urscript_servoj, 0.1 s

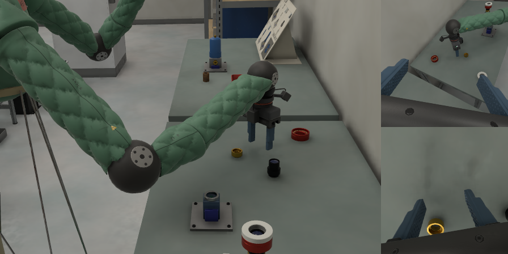R joints 38 34 -42 94 -132 102 13, 796 -250 40, 0 0 -100, 40 -92 0, 62. L joints 36 33 -8 122 -94 86 -43, 700 182 461, 30 -82 -49, -92 -11 -38, 110. Torso joints 826. Camera 300 -1414 672, 21 88 -42, 97 -25 -3
servoj([0.6548, 0.5912, -0.7256, 1.6393, -2.3010, 1.7719, 0.2301]) # right
rq_move(111) # right
servoj([0.6291, 0.5808, -0.1440, 2.1352, -1.6454, 1.4969, -0.7493]) # left
rq_move(0) # left
set_torso([0.826])

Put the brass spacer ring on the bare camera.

servoj([0.6638, 0.6432, -0.7644, 1.7208, -2.2489, 1.7769, 0.2949]) # right
servoj([0.6298, 0.5810, -0.1438, 2.1362, -1.6452, 1.4972, -0.7480]) # left
